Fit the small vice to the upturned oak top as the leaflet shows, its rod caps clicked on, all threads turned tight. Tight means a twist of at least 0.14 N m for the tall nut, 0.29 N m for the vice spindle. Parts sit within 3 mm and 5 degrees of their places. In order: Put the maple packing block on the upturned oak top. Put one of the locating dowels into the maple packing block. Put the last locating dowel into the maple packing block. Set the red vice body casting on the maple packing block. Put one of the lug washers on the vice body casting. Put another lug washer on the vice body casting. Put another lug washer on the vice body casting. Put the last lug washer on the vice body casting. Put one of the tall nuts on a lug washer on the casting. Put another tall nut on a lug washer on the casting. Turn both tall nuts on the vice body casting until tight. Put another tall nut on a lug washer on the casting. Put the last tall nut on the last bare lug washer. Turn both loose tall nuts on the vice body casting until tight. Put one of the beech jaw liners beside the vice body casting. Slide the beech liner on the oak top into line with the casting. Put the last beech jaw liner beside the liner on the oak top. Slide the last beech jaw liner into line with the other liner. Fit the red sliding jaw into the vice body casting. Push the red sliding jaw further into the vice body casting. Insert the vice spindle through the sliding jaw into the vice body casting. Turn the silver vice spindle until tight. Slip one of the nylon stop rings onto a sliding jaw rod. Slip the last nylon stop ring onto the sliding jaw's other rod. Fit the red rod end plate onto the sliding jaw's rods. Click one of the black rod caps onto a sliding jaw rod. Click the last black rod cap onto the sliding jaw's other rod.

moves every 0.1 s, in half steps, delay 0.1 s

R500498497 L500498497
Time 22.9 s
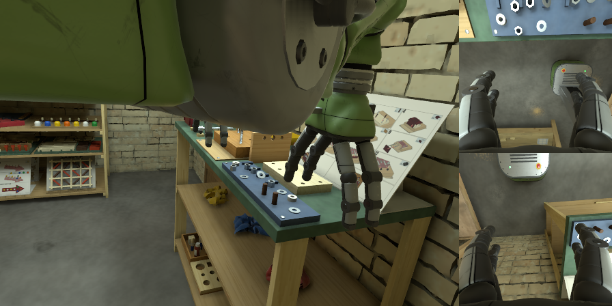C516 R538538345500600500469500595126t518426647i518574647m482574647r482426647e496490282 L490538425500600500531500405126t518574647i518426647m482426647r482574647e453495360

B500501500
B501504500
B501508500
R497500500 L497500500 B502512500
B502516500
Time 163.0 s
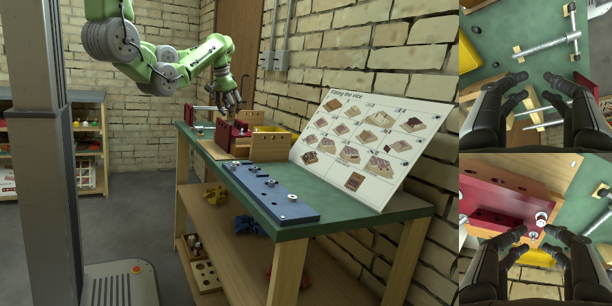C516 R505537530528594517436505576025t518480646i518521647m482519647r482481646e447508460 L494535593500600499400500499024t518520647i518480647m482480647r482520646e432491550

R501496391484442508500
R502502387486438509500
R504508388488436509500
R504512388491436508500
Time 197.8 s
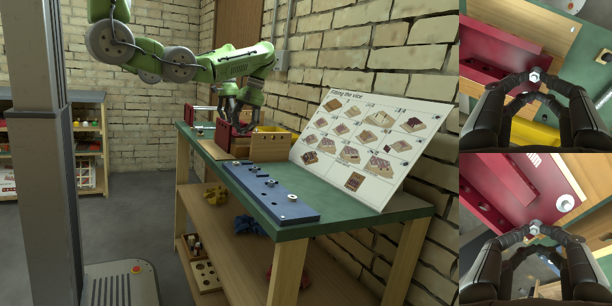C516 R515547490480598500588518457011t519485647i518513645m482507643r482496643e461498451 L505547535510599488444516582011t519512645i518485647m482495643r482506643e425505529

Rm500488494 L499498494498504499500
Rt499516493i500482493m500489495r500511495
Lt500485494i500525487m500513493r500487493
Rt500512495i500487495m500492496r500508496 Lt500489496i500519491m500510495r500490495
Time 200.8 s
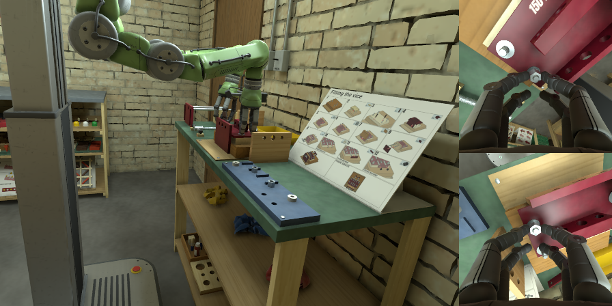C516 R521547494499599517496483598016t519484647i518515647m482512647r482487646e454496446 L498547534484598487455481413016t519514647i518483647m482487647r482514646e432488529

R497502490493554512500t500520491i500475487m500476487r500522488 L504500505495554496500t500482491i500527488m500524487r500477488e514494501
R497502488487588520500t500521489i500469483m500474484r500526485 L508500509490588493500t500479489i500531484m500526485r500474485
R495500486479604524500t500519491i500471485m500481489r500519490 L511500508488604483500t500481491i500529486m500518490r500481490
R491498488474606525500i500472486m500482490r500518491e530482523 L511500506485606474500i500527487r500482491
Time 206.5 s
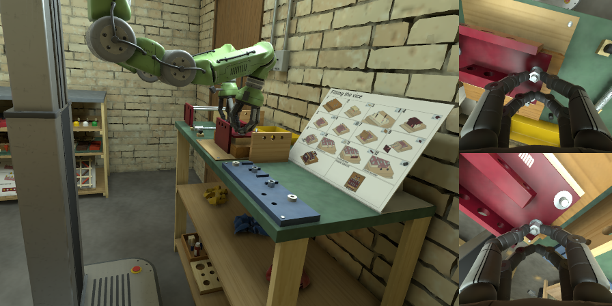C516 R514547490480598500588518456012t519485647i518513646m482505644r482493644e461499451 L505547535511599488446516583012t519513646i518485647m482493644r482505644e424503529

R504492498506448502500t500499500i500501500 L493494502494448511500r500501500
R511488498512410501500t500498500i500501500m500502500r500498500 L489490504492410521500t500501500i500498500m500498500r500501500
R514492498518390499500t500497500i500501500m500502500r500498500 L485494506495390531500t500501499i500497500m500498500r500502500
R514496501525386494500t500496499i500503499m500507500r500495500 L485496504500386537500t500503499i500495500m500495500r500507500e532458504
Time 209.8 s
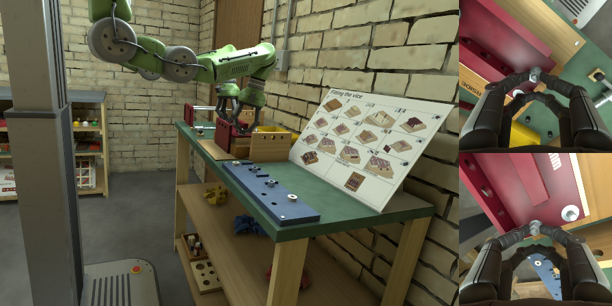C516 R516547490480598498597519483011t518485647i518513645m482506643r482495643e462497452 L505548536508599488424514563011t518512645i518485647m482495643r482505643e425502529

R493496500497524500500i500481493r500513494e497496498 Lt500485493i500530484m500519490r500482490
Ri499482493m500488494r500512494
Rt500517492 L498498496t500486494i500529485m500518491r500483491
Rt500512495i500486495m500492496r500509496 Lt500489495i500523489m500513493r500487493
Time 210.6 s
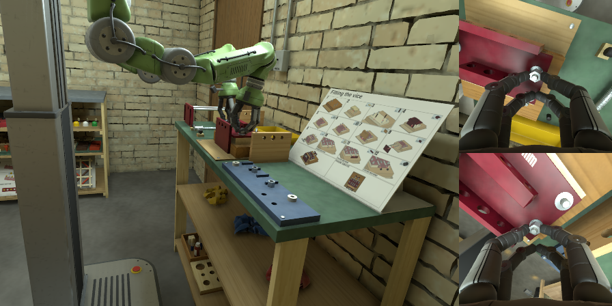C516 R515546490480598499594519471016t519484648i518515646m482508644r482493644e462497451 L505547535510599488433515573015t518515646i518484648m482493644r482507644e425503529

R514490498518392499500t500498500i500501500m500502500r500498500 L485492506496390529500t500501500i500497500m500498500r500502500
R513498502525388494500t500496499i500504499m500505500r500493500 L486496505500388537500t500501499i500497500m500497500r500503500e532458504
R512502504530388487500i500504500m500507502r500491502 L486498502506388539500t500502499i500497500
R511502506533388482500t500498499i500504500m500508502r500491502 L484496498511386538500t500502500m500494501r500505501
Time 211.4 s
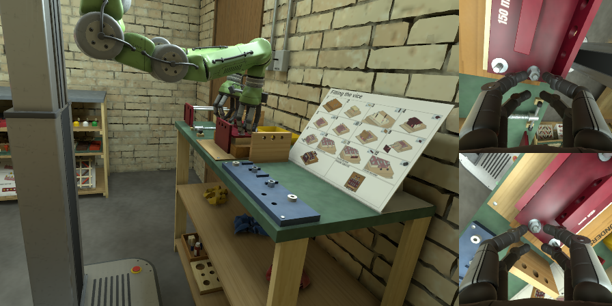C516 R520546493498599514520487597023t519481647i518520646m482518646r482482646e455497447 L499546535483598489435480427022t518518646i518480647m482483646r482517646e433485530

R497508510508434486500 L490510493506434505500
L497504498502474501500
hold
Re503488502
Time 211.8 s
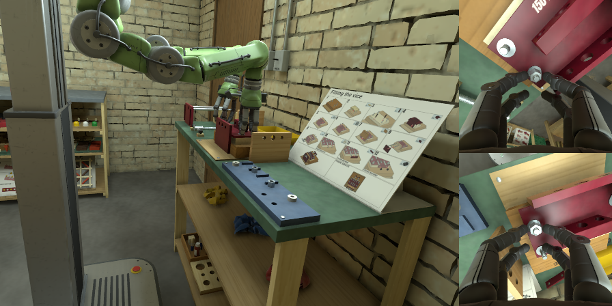C516 R520547495499599517490483598022t519481647i518519647m482519646r482482646e454498446 L498547534485598487460482410022t518519647i518481647m482481646r482518646e431485529

Lr500501500
hold
Rt500503500i500497500m500498500r500502500 Lt500497500i500503500m500502500r500498500
Rt500505500i500495500m500495500r500504500 L498498499500502500500t500495500i500505500m500505500r500496500
R498500499500504500500t500505500i500495500 L497498500500504500500t500495500i500505500
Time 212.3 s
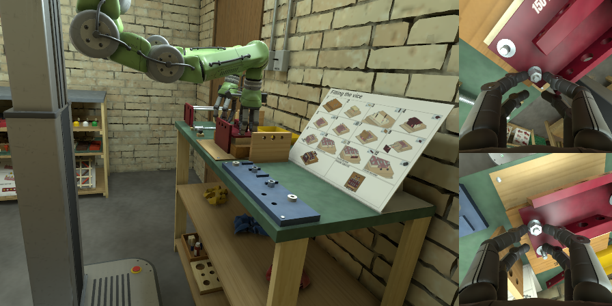C516 R520547494499599517491483598020t519482647i518518647m482518646r482482646e454497446 L498547534485598487460482410020t518517647i518482647m482482646r482518646e431485529

R498500499499506502500t500505500i500495500m500495500r500504500 L497498500500508500500t500495500i500505500m500505500r500496500
R498498499499510502500t500501500i500500499m500495500r500504501 L499500502500510500500t500500499i500500499m500504500r500496500
R500498497499514502500t500501499i500498499m500499500r500500501 L500500500498512499500t500495498i500508497m500506498r500495498
R498500496499522504500t500510496i500485494m500488495r500512495 L500500503497522498500t500486494i500520491m500517492r500483492
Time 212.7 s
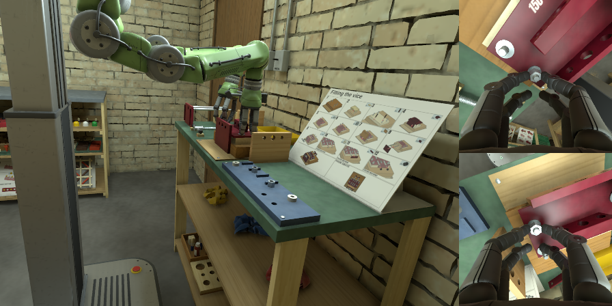C516 R521547494499599516495484599015t519485647i518516647m482513647r482486646e455497446 L498547534484598487455481412015t518515647i518484647m482487647r482514646e432485529

R498500493494554511500t500518491i500473488m500478488r500522488 L504498505495554496500t500478490i500530485m500526485r500474486
R497500488487588520500t500521490i500470485m500475486r500525486 L508500509493588492500t500478489i500531484m500523486r500477487
R494500485479604524500t500520490i500473486m500482490r500517490e525488516 L511500508488606483500t500479490i500530485m500519489r500481490
R492498487474606525500t500519491i500474487m500484491r500517491e532480521 L511500506486608475500t500481490i500528486m500518490r500483491e499522502
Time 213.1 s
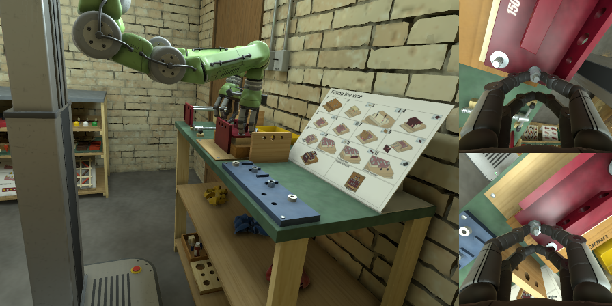C516 R520548493496599513534489593012t518487646i518514646m482505643r482494643e456498447 L499548535483598490426480436012t518513646i518486646m482495643r482505643e434486529

R488496489469608522500i500475488m500485492r500516492 L510500503487606468500t500481491i500526487m500516491r500484492
R486494492468608519500i500476489r500515492 L510500500489606464500t500482492i500526488m500516492r500485493
R485494494470608513500t500519491i500478490 L511498496493608462500t500483492i500525488m500515492
R484494495477606508500t500518492i500478491m500486493r500514493 L510496493497608463500t500484493m500514493r500486493
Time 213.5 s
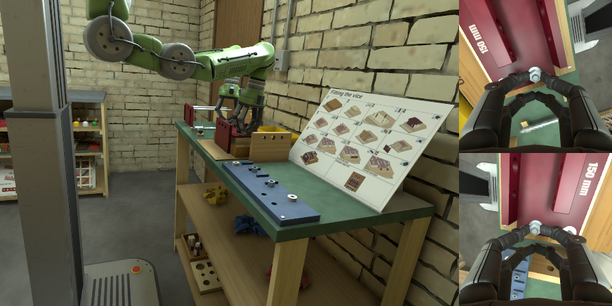C516 R518548490485599499590514541011t518486647i518513645m482505643r482494643e462495451 L502548537496599490400497510011t518512646i518485647m482495643r482506643e429493529

R482496497482606504500i500479491 L510496490501608468500t500485493i500525488r500487493
R483496500486600502500i500480492m500487493 L510494487505602476500t500486494i500524488m500513494r500488494
R487496500493564500500i500481493m500487494r500513494e495510496 L506496489505564486500t500487495
Rt500518492i500482493m500488494r500512494 L500498493502526494500i500524488m500512494
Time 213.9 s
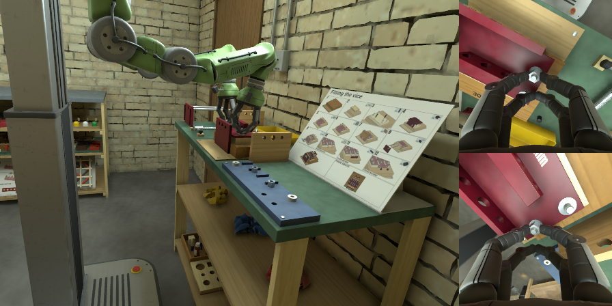C516 R515547490480598499589518459011t518486647i518513645m482505643r482494643e461499451 L505548535510599488442516580011t518512645i518484648m482495643r482506643e424501529

Rt500517492 Lt500488495r500489494e512530501
Ri500482493m500489494r500511494 L498498496i500523489r500489495
Ri500483494m500490495r500511495
Rt500512495i500487496m500492497r500508497 Lt500491497i500518492m500509496r500492496
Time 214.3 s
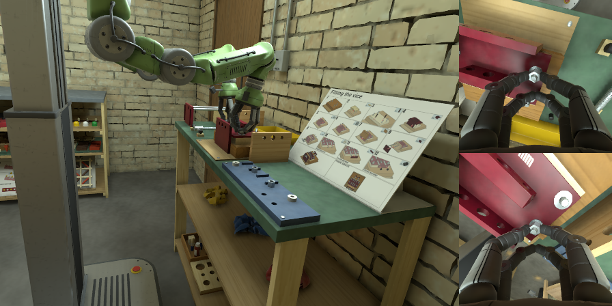C516 R514547490480598500588518455011t518486647i518513645m482505643r482494643e461498451 L505547535511599488447516583012t518512646i518484648m482495643r482506643e424502529

R498498499502496501500t500504499i500496499m500497499r500503499 L498498496499494502500t500497499i500506498m500503499r500497499
R500496497502486501500t500499500i500501500m500501500r500499500 L497496498498484503500t500501500i500499500m500499500r500501500
R505490496506448502500t500499500 L493492502494448511500t500501500m500499500r500501500e510508503
R512488497512410501500t500498500i500501500m500502500r500498500 L488490506493410520500t500501500i500498500m500498500r500502500
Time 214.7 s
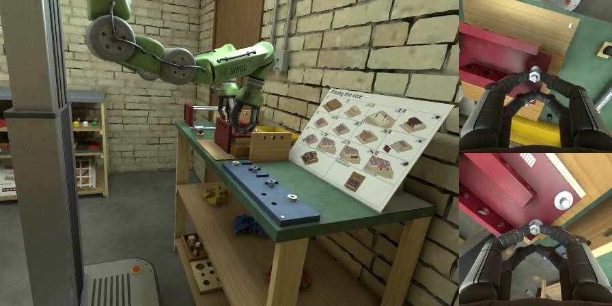C516 R515547490480598500590518459014t518485648i518514646m482506644r482493644e462498451 L505547535510599488443516580014t518513646i518484648m482494644r482507644e425501529

R516492499518392499500t500498500i500501500m500502500r500498500 L488490506497390528500t500501500i500497500m500498500r500502500
R513496502525388494500t500496499i500504499m500506500r500495500 L486496505501388536500t500503499i500496500m500496500r500504500
R510500503530388487500t500497499i500505500m500508502r500493502e484498485 L484498501506388539500i500496500r500503500e523470502
R509502504532388481500m500509502r500492502 L484496498510388537500m500496500r500504500
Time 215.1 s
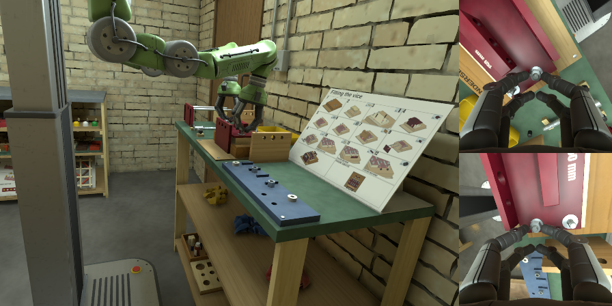C516 R518545490483598498593517531019t518482648i518517646m482508644r482490644e463493452 L503546536499599489402501521019t518516646i518481648m482491644r482509644e428496529

R507500508532390477500i500501501m500507502r500494502 L485496494513388532500i500500499m500494501r500505501
R506500509529390474500r500496502 L486496492515388526500t500501501i500501499m500493502r500506502
R502504511522388474500t500501500m500503501r500497501 L486502489512386517500m500494502r500506502
R499510514514396475500 L486510489510394510500i500501500r500504502
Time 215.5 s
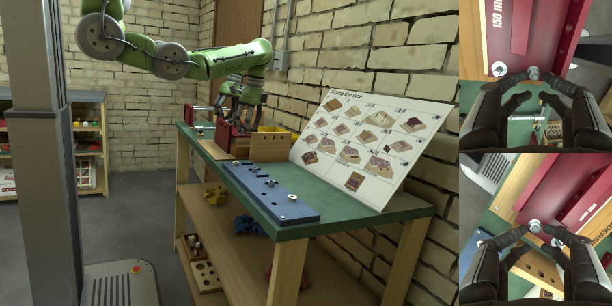C516 R520546493496599513531488594024t518480647i518520647m482518646r482482646e455496447 L499546535483598490427480434023t518519646i518480647m482484645r482515645e433486529

R497508510506434485500e494508498 L490510493506434505500i500501500m500498501r500503501e488486499
L497504498503474502500
R500498500500496500500 L500498500
Re501490498 Lm500499500
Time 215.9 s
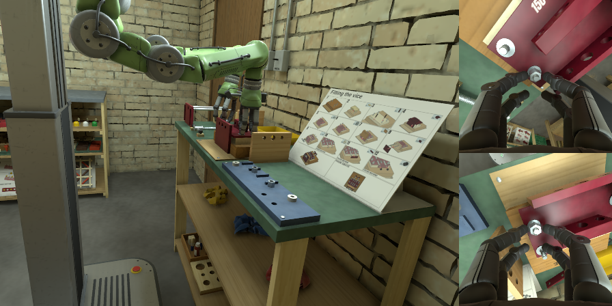C516 R520547495499599516490484598023t518481647i518520647m482519646r482481647e455497446 L498547534484598487460482410023t518519647i518481647m482482646r482519646e432484529

L498498499
hold
hold
hold
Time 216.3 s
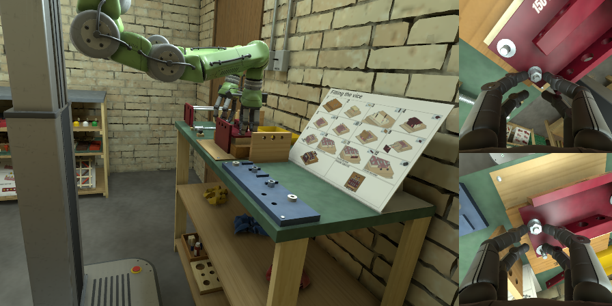C516 R521547494499599516490484598022t518481647i518520647m482519646r482481647e455496446 L498547534484598487460482410023t518519647i518481647m482481646r482519646e432485529

R498500499500502500500t500505500i500495500m500496500r500505500 L498500499500502497500t501495500i500506500m500504501r500496501
R498500499500504500500 L498500499500504497500m500504500r500496500
R497498498500506500500t500505500i500495500m500496500r500505500 L497498500500506500500t500495500i500506500m500505500r500495500
R497498498502510501500t500505500i500498500m500495500r500505500 L497498500500510500500t500495500i500501500m500506500r500494500
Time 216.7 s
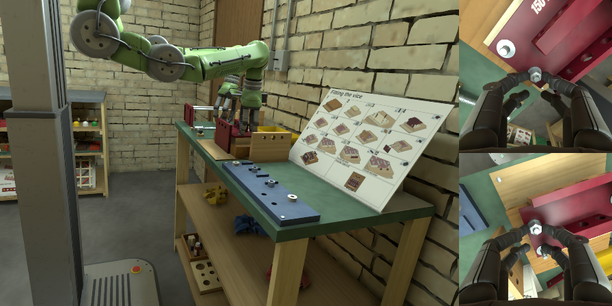C516 R521547494499599516492484598016t518485647i518517647m482516646r482485647e454497446 L498547534485598487458482411016t519515647i518484647m482484647r482516647e431485529

R498500496500514503500t500502499m500499500r500501499 L499500502498514499500t500491496i500514494m500512495r500488495
R498500496499522504500t500510495i500485494m500488495r500513494 L499500502498522499500t500483492i500526487m500523489r500478489
R498500493493554512500t500517491i500473487m500478488r500523488e511496506 L504500505495554496500t500481490i500530484m500524486r500476486
R496500489487588520500t500519491i500470485m500476487r500524487 L508500509490588493500t500484492i500527486m500515492r500485492
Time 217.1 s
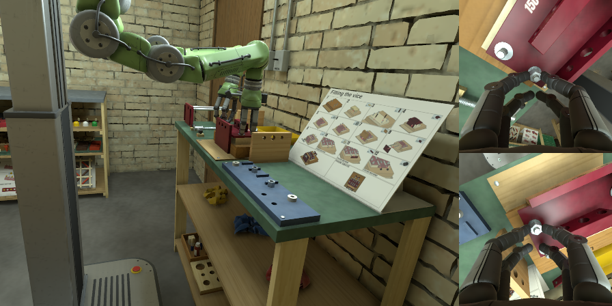C516 R521548494499599516508484598013t518487646i518516647m482509644r482492644e455497446 L498547535484598489445481418013t519513646i518485647m482494643r482506643e433486529

R494500488479604524500i500472486m500482491r500518491 L511500508486604485500i500526487m500513493r500487493
R492498487474606525500m500483491r500516491 L511500506485608476500t500485493i500525488r500487494
R488496489469608522500i500475488m500484492r500516492 L510500503487608468500i500523489m500512494r500488494
R486496492466608519500t500518491i500476489r500515492e532478524 L510500500489608464500e470552500
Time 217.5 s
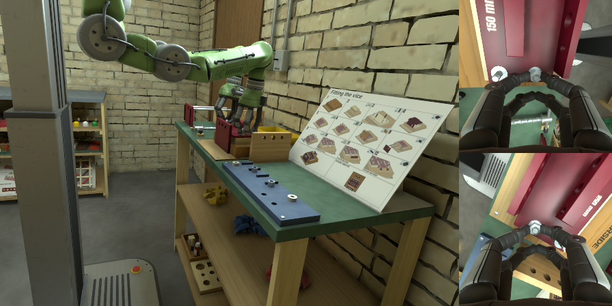C516 R519548491489599504574505567011t518486647i518513646m482506643r482495643e460495450 L501548536489599491403487480012t519513646i518486646m482495643r482506643e431493529

R485494494470608513500t500518491i500478490m500485493r500514493 L510496497493608462500
R482494494477608508500i500480491m500486493r500513493 L510496493497608463500
R482494497483606502500t501518492i500481492r500513494 L510494490504608468500i500525487m500513493r500487493
R483496500487600500500m500487493 L510494487506602475500
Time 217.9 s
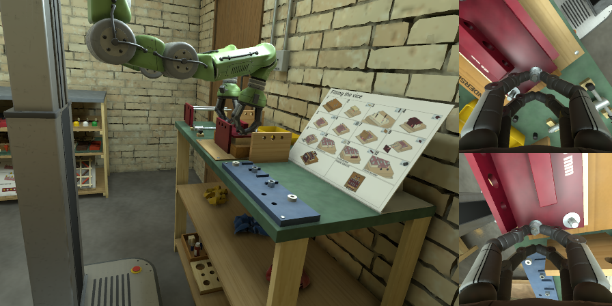C516 R517547490481598497598519502011t518486647i518513645m482506643r482495643e462495452 L504548536505599488412510547011t519512646i518485647m482495643r482506643e426501529

R487496500492564501500 L506496489505564486500
Ri500482493m500487494r500512494 L500498493501524496500i500527487m500514493r500486493
L498498496
Rt499517492i500483493m500488494r500511494
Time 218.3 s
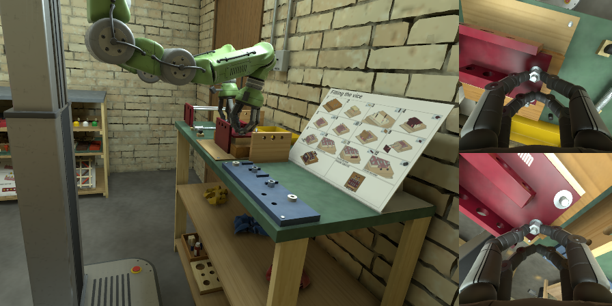C516 R514547490480598500588518455011t519486647i518513645m482506643r482495643e462498451 L505548535511599488446516583011t519512645i518485647m482495643r482506643e425504529

Rt500513495i500487496m500491496r500508496 Lt500489496i500521491m500511495r500489495
R498496499503496500500t500504499i500495499m500497499r500503499 L497498498499496502500t500496498i500507497m500504498r500496498
R500494497503486500500t500499500i500501500m500501500r500499500 L497496498498486503500t500501500i500499500m500499500r500501500
R505490496507448500500t500499500m500501500r500499500 L493492502496448509500t500501500m500499500r500501500
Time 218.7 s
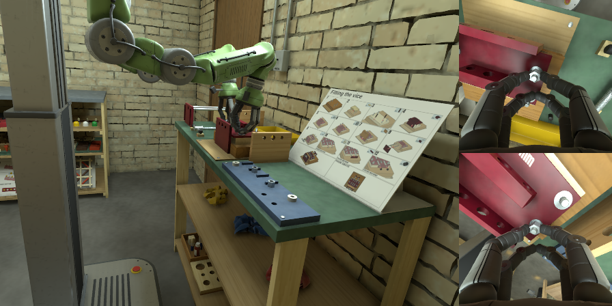C516 R515547490480598500589518457013t519485648i518514646m482507644r482494643e461498451 L505547535510599488445516582013t519513646i518485648m482494643r482506643e425504529

R511488498512410501500t500498500i500501500m500502500r500498500 L488488506493408520500t500501500i500498500m500498500r500502500e509480504
R513490500518392499500t500498500i500501500m500502500r500498500 L485490506496390529500t500501500i500497500m500498500r500502500
R514498501524388495500t500496500i500503500m500504500r500496500 L486496505501388536500t500502499i500496499m500497500r500503500
R513504502530388487500t500497499i500503499e485500486 L484500501506386539500m500497500r500504500e522472501
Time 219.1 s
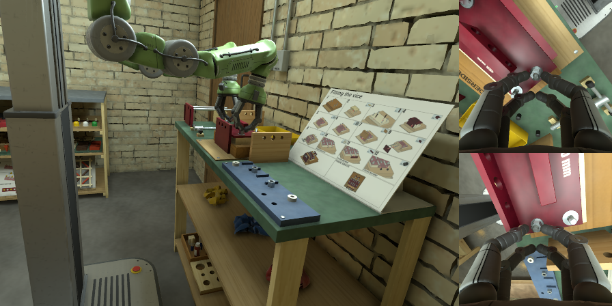C516 R517545490482598497596518521018t519482648i518516646m482509644r482492644e463493452 L503546536502599489405505531017t519515646i518482648m482492643r482508643e427499529

R511502506534388481500 L486496499511388538500t500502500m500493502r500506502
R507500508532388477500i500501500m500504501r500495501 L485496496513388532500t500502501i500499500m500493503r500507503
R504498508528388473500i500500501m500505502r500493502 L484496491514388525500i500501500m500493503r500507503
R500502513522388474500t500501500i500500501m500506502r500493502 L484502488512386517500i500501500
